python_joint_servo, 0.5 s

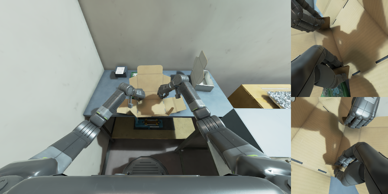R joints 43 15 -27 65 52 -78 -70, 571 -144 66, 19 -15 -97, 14 98 -12, 1, tips 16 42 122, 21 58 125, 4 58 124, -12 57 122, -27 57 109. L joints 39 11 -39 73 40 -63 -55, 565 54 46, 36 20 -91, -22 97 12, 1, tips 17 -37 125, 22 -54 126, 4 -52 124, -11 -51 121, -27 -53 109. Torso joints 396. Base. Head 0 50. Camera 70 0 664, 64 0 -77, 0 -100 0
right.servo_j([0.754, 0.254, -0.464, 1.127, 0.902, -1.361, -1.222])
right.gripper.move(0.001)
right.move_thumb(0.016, 0.042, 0.122)
right.move_index(0.021, 0.058, 0.125)
right.move_middle(0.004, 0.058, 0.124)
right.move_ring(-0.012, 0.057, 0.122)
right.move_little(-0.027, 0.057, 0.109)
left.servo_j([0.677, 0.198, -0.688, 1.278, 0.694, -1.095, -0.961])
left.gripper.move(0.001)
left.move_thumb(0.017, -0.037, 0.125)
left.move_index(0.022, -0.054, 0.126)
left.move_middle(0.004, -0.052, 0.124)
left.move_ring(-0.011, -0.051, 0.121)
left.move_little(-0.027, -0.053, 0.109)
torso.move(0.396)
base.move(0.000, 0.000, 0.000)
head.move(0.000, 0.872)

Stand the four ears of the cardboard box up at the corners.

right.servo_j([0.797, 0.276, -0.446, 1.224, 0.929, -1.498, -1.109])
right.gripper.move(0.028)
right.move_thumb(0.015, 0.022, 0.124)
right.move_index(0.021, 0.069, 0.125)
right.move_middle(0.004, 0.069, 0.124)
right.move_ring(-0.013, 0.075, 0.122)
right.move_little(-0.027, 0.069, 0.109)
left.servo_j([0.698, 0.288, -0.616, 1.448, 0.895, -1.258, -0.986])
left.gripper.move(0.027)
left.move_thumb(0.015, -0.023, 0.125)
left.move_index(0.021, -0.070, 0.126)
left.move_middle(0.004, -0.069, 0.125)
left.move_ring(-0.012, -0.068, 0.122)
left.move_little(-0.027, -0.069, 0.109)
